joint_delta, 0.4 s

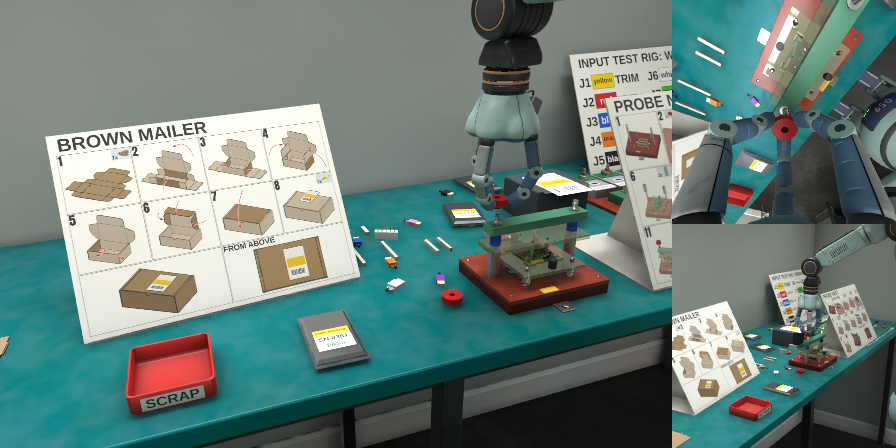R joints -12 1 112 -3 56 -166, 379 78 154, 0 0 -100, -100 1 0, 23, tips 0 -20 146, 17 10 147, -17 10 146. Torso joints 163. Base. Camera -232 486 424, 89 -24 -39, -28 -96 -5

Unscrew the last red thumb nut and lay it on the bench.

R409518458480528727485t500509496i488493494m510495495
